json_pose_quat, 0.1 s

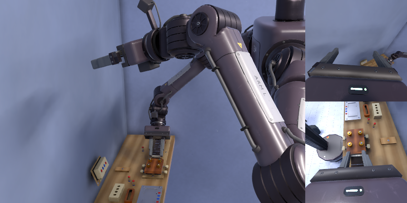R 472 -367 900, -1 71 -71, 100 2 0, 35. L 472 195 1428, 80 -53 -29, -54 -84 5, 110. Base. Camera 260 1003 1592, 15 -94 -31, -99 -15 -3
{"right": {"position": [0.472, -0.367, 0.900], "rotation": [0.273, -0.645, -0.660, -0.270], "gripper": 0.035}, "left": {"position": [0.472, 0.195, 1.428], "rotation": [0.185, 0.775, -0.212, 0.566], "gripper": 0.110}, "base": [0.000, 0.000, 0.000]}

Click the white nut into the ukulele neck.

{"right": {"position": [0.472, -0.367, 0.899], "rotation": [0.273, -0.647, -0.660, -0.266], "gripper": 0.048}, "left": {"position": [0.473, 0.194, 1.428]}}
